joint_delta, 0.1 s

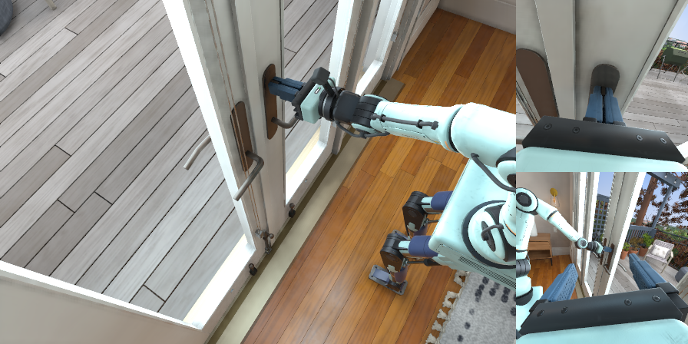R joints 1 -29 -25 113 59 87 58, 219 -226 1269, 44 89 -7, 85 -39 35, 94. L joints -48 8 -41 122 17 -34 152, 508 172 1104, 98 0 -22, 0 -100 0, 8. Torso joints 304. Camera 206 609 1738, 31 -34 -89, -83 -56 -7

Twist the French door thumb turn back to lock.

L500498499500493501492498
